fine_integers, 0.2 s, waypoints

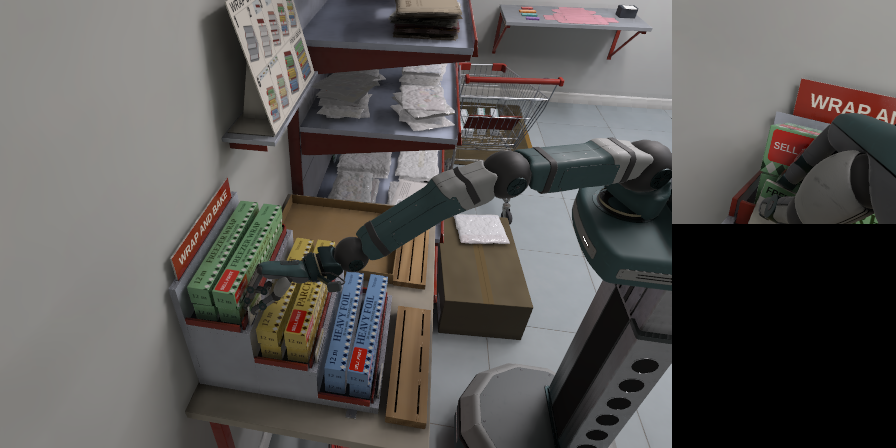R 855 384 1111, 48 55 -69, 85 -8 53, 0, tips 17 40 124, 16 56 126, 7 45 62. Base. Camera 555 987 1845, 15 -77 -62, -98 -19 -1
85521,38418,111059,-19290,-21178,-12381,0,1701,4034,12419,1598,5588,12592,669,4498,6239,0,0,0

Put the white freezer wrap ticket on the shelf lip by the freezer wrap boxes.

85779,38685,110790,-19321,-21188,-12380,0,1257,4744,12140,1800,4465,12184,664,4558,6266,4,1,7
